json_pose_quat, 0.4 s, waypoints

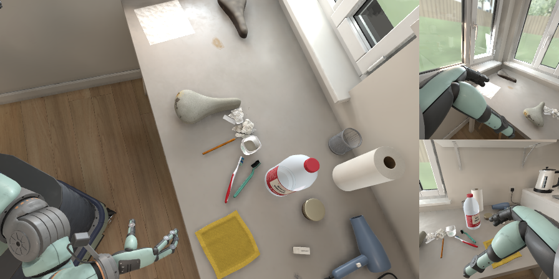R 231 -471 328, 74 10 -67, 22 -97 10, 81, tips 13 -10 103, 18 89 104, 3 90 105. L 435 54 448, 25 -78 -58, -96 -26 -7, 81, tips 13 10 103, 18 -89 104, 3 -89 105. Camera 226 -503 975, 37 3 -93, 44 -88 15
{"right": {"position": [0.231, -0.471, 0.328], "rotation": [0.001, 0.904, 0.122, 0.409], "gripper": 0.081, "thumb": [0.013, -0.010, 0.103], "index": [0.018, 0.089, 0.104], "middle": [0.003, 0.090, 0.105]}, "left": {"position": [0.435, 0.054, 0.448], "rotation": [0.254, 0.697, -0.551, 0.382], "gripper": 0.081, "thumb": [0.013, 0.010, 0.103], "index": [0.018, -0.089, 0.104], "middle": [0.003, -0.089, 0.105]}}

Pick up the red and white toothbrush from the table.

{"right": {"position": [0.231, -0.471, 0.329], "gripper": 0.072, "index": [0.014, 0.089, 0.104], "middle": [0.003, 0.052, 0.093]}, "left": {"position": [0.435, 0.054, 0.447]}}
